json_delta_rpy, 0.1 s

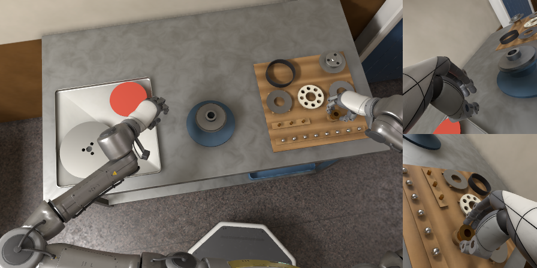R 642 -257 52, 1 2 -100, 67 74 2, 30, tips 14 25 134, 26 71 136, 7 72 135, -11 43 68. L 571 359 113, 31 -16 -94, -83 43 -34, 20, tips 16 -33 133, 25 -68 135, 6 -70 135, -11 -70 131. Base. Camera 198 177 1138, 29 4 -95, 7 -100 -2

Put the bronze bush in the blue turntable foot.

{"right": {"position": {"x": -0.2, "y": 0.2, "z": 4.0}, "grip": 0.15}, "left": {"grip": 0.11, "thumb": {"thumb_x": 0.1, "thumb_y": -2.8, "thumb_z": -0.6}, "index": {"index_x": -0.5, "index_y": 1.8, "index_z": -0.4}}}
